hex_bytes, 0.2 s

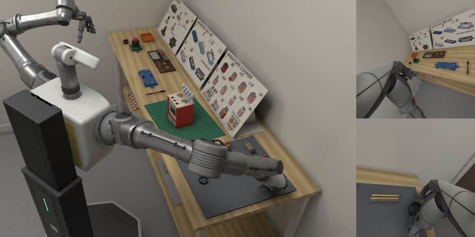R 427 1111 927, 3 96 29, 99 0 -12, 23, tips 15 23 122, 17 78 124, 7 47 73, -11 44 65. L -444 769 1608, 0 100 0, -30 0 -95, 104, tips 9 10 133, 25 -112 135, 6 -113 135, -11 -113 131. Base. Camera 1148, 2 63 78, 100 -3 0

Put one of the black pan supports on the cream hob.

86A7057AA7ED7FD854ECC800800800800800800800800800800800800800800800800800800000800800800800800800800800800800800800800800800
